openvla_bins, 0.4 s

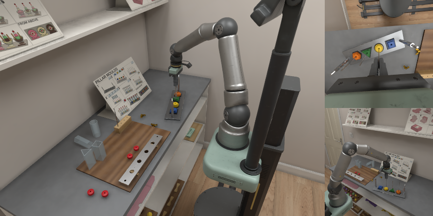R 85 -155 1389, 2 82 57, -43 52 -74, 4. Camera 1671, -5 -82 -57

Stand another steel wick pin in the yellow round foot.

130 145 140 128 128 130 1
